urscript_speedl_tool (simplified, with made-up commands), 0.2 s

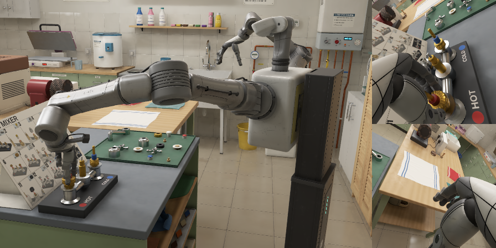R 231 227 1919, 0 100 0, -86 0 52, 104, tips 9 -10 133, 25 112 135, 7 113 135, -11 113 131. L -360 488 1046, -1 100 1, 17 1 -99, 30, tips 15 -26 134, 27 -71 135, 7 -73 135, -11 -47 60. Base. Camera 1464, 0 28 96, 100 -2 0

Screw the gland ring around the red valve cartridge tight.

right: speedl(in_tool([0.000, 0.000, 0.000, 0.00, 0.00, 0.00]), a=5)
right: rq_move(0)
right: set_thumb([0.000, 0.000, 0.000])
right: set_index([0.000, 0.000, 0.000])
right: set_middle([0.000, 0.000, 0.000])
right: set_ring([0.000, 0.000, 0.000])
left: speedl(in_tool([-0.004, 0.000, 0.001, 0.00, -0.02, 1.88]), a=5)
left: rq_move(218)
left: set_thumb([0.000, 0.000, 0.000])
left: set_index([0.000, 0.000, 0.000])
left: set_middle([0.000, 0.000, 0.000])
left: set_ring([0.000, 0.000, 0.000])
set_base([0.000, 0.000, 0.00])
